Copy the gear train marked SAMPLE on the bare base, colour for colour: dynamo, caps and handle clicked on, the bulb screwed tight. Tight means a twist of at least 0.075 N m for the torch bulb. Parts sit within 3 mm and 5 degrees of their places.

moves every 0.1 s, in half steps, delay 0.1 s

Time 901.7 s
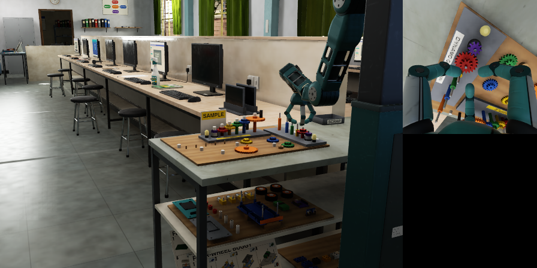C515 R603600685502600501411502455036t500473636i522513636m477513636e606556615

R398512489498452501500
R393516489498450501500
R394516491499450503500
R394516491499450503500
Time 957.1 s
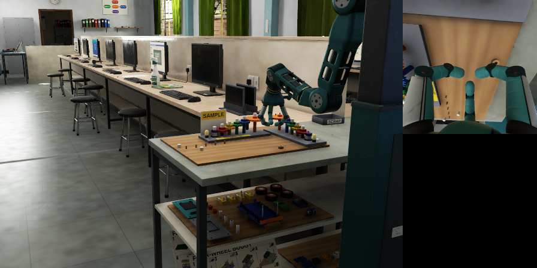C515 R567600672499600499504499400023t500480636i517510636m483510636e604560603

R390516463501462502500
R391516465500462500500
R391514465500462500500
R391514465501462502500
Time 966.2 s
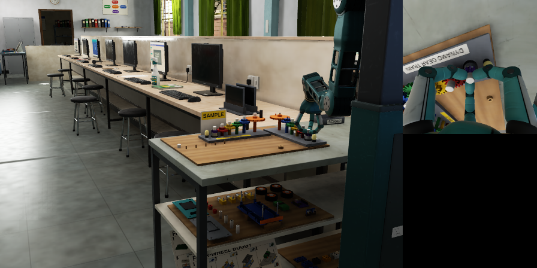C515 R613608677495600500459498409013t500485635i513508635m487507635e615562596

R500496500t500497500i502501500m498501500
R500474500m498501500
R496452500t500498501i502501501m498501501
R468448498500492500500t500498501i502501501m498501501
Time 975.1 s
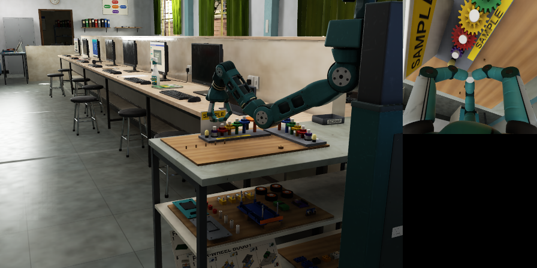C515 R520595686499600500536500407010t500487635i512507635m489507635e564580636

R600480554499528498500
R600480554501528497500
R601480556501530497500
R601482556500530500500
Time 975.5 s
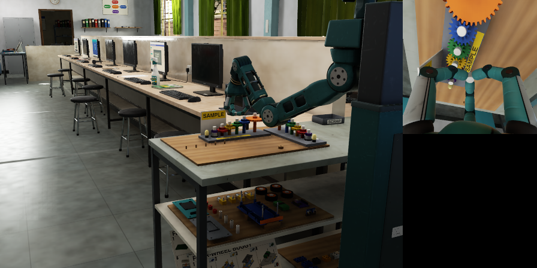C515 R541591698500600500516500401010t500487635i512507635m489507635e573580644

R601486556500530500500
R601488556499530498500
R600490554499530498500
R600492554500528500500
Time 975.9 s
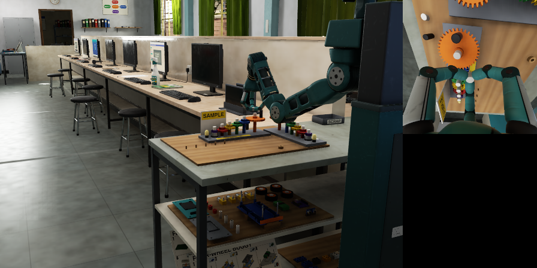C515 R562588709499600499494499400010t500487635i512507635m489507635e583577652

R603496555502528499500
R601502556502530499500
R596510552502528499500
R572526539500522500500
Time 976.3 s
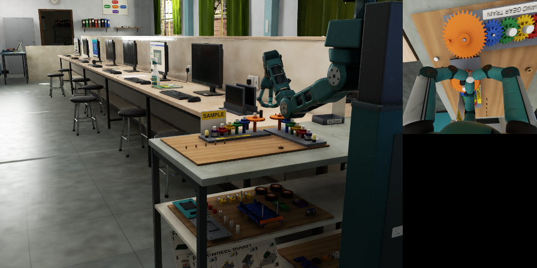C515 R583588720499600500473500404010t500487635i512507635m489507635e594575658

R545536524500514500500
R521528511
hold
R500500500502500499500
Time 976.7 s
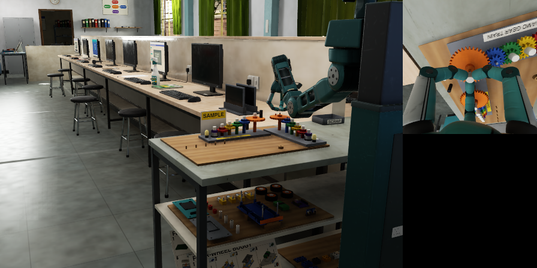C515 R591593725499600500465499406010t500487635i512507635m489507635e598576658

hold
hold
R498502501498500501500
R498504501498500504500
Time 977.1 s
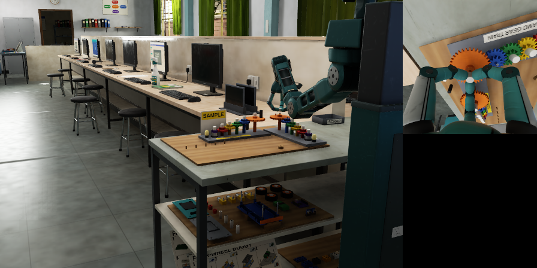C515 R591593725499600500465500406010t500487635i512507635m489507635e598576658

R498508501498500504500
R500510500
R500512500
R500512500t500508495i487492489m513492489
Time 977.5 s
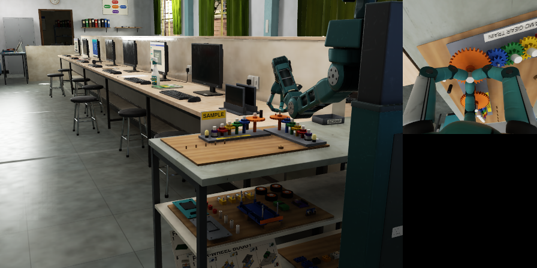C515 R591595725498600499465498406010t500487635i512507635m489507635e599577658

R500512500
hold
hold
R500500500
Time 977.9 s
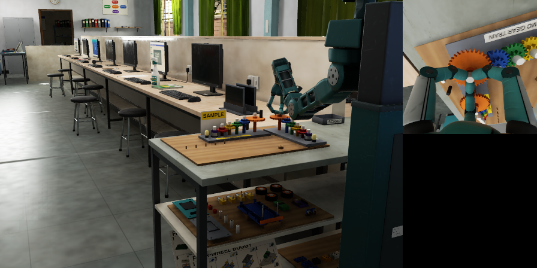C515 R591597725498600499465498406010t500487635i512507635m489507635e599578657

hold
R500508500
R500516500
R500520500
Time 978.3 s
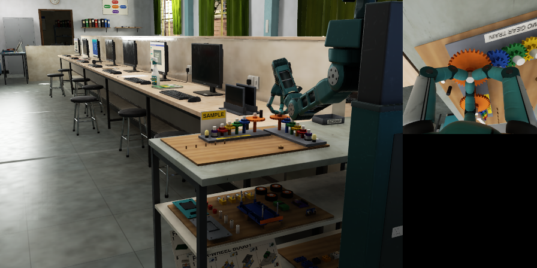C515 R591597725498600499465498406010t500487635i512507635m489507635e599578657

hold
hold
R500508500t500506497i491494494m509494494
R500502500t500502499i497498498m503498498
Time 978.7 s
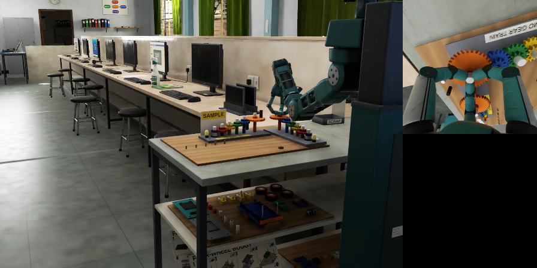C515 R591597725497600500465499406010t500487634i512507634m488507635e599578657

R500500500t500499500i501500500m499500500
Rt500498500
R500500500t500498500i501501500m498501500
R500496500t500497500i502501500m498501500
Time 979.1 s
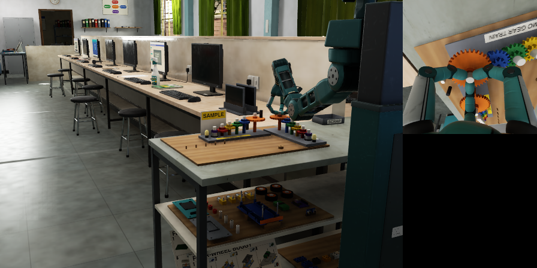C515 R591597725498600499465498406013t500485635i513508635m487507635e599578657

R500476500t500497500i503502500m497501500
R497454502i502501500
R477454509501492502500t500498501i502501501m498501501
R455472518503484501500t500498501i502501501m498501501
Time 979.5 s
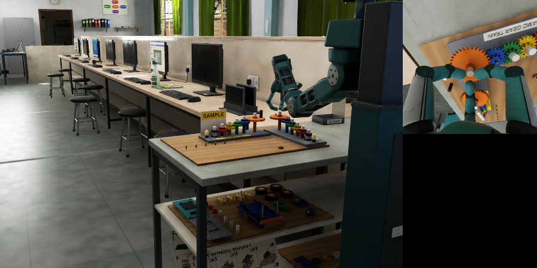C515 R589590725497600499467498406019t500482635i516509635m485509635e598573659

R429498529504476500500t500498501m498501501
R411518535506472499500
R403534537506468499500
R403542537506468499500
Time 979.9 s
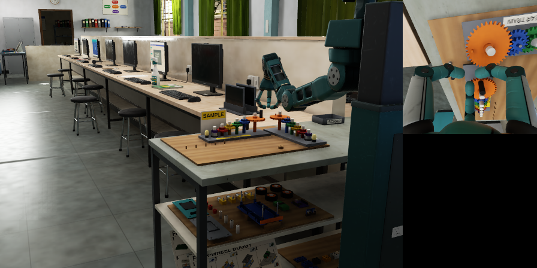C515 R573593732498600501485501401023t500480636i517510636m483510636e590568660

R409552536507470500500
R417558533507472500500
R438560525504480500500
R461554516503488501500
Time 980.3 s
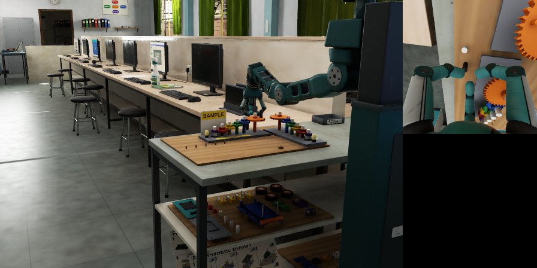C515 R556604739499600504504504400023t500480636i517510636m483510636e584560660

R484534508
R495514503504498502500
hold
hold
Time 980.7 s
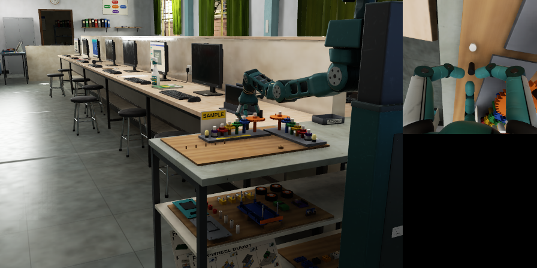C515 R554608740498600505507505400023t500480636i517510636m483510636e583561659

R502518499
R503536498t500503500i498499500m502499500
R503536498t500505500i496498500m504498500
R500520500
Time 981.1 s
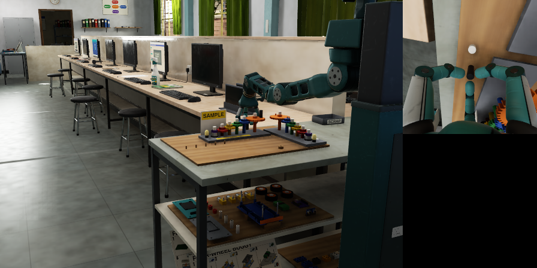C515 R554614739498600505507505400019t500483636i516509636m484509636e583563659

R500508500t500504500i496498500m504498500
Rt500504500i496498500m504498500
Ri496498500m504498500
R500496500t500501499i497498498m503498498
R500474500t500505496i491495493m509495493
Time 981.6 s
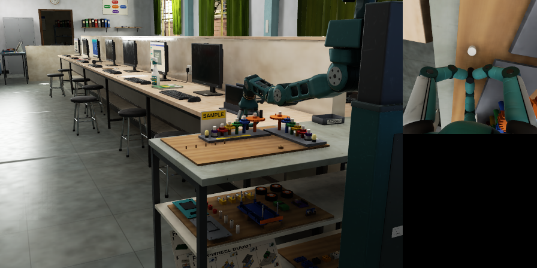C515 R554614739498600505507505400011t500487637i512507637m487507637e583563659

R500452500t500510492i486492487m515492487
R504436500500506500500t500511492i485491487m515491487
R512438497497514499500
R534444494497536499500t500509493
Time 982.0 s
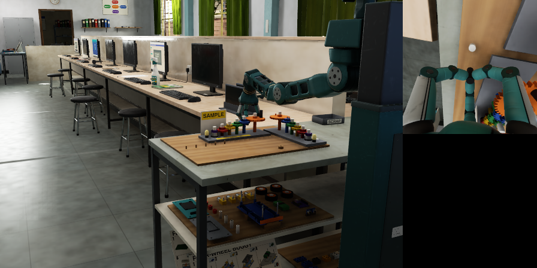C515 R555605739498600505504505400010t500488635i512507636m488507636e583560660

R554458489497560499500
R568466485498576501500
R572468485497582499500
R575470485497582499500
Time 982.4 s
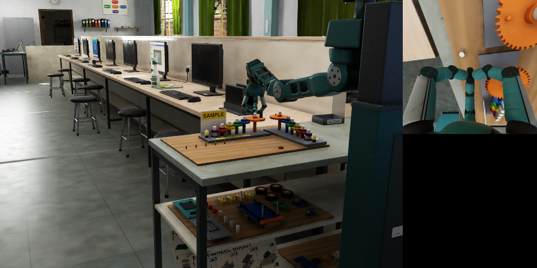C515 R566596737499600505462504408010t500488635i512507636m488507636e585559660

R573470486497582499500
R572476485497582499500
R571480486498580497500
R556494488498562497500
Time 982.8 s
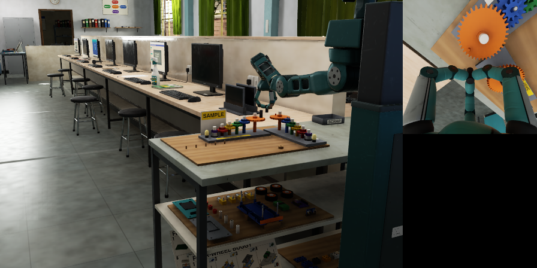C515 R581590734501600503417502444010t500488635i512507636m488507636e588552663

R539504491499542498500
R520506495499522498500
hold
hold
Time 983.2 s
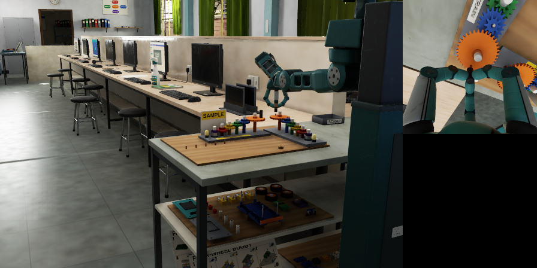C515 R588591732503600502405503468010t500488635i512507636m488507636e590549665

hold
R500504500499500503500
R500508500498500508500
R500510500497500511500
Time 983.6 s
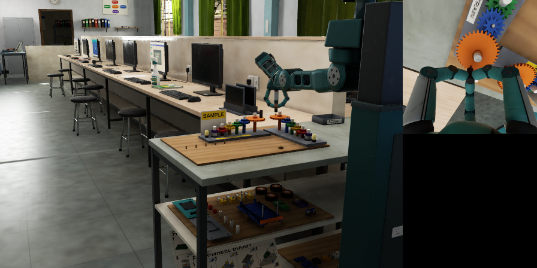C515 R588591732500600501405501468010t500488635i512507636m488507636e590549665

R500512500
R499512498
R499512498
R500512500
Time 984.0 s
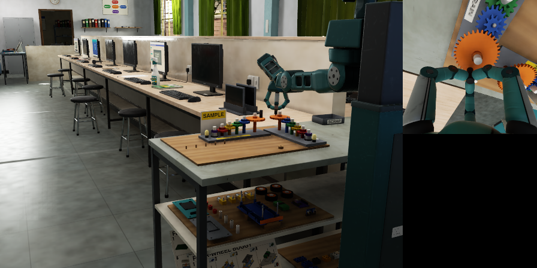C515 R588594732498600501405498468010t500488635i512507636m488507636e591551665

R500508500
hold
hold
Rt500509494m516491486
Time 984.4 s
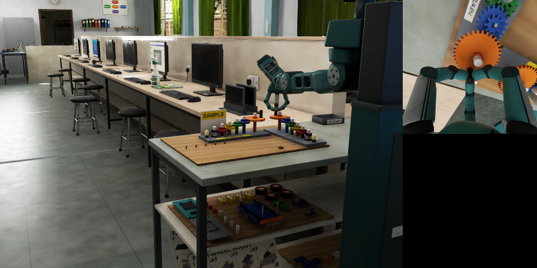C515 R588595732498600501405498468010t500488635i512507636m488507636e591552665

R500508500
R500520500
R500524500
R500524500
